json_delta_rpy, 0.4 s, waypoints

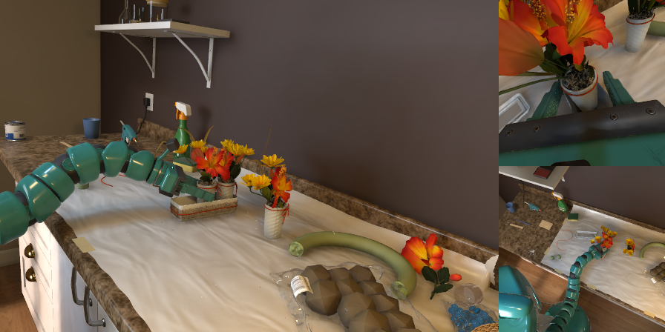R 658 373 61, 87 32 -37, 34 -94 0, 67. Camera 823 -552 380, -6 97 -25, 99 9 9

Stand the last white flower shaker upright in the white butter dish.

{"arm": {"position": {"x": -38.3, "y": -13.7, "z": 6.9}, "rotation": {"roll": 0.0, "pitch": 0.1, "yaw": 0.0}}}
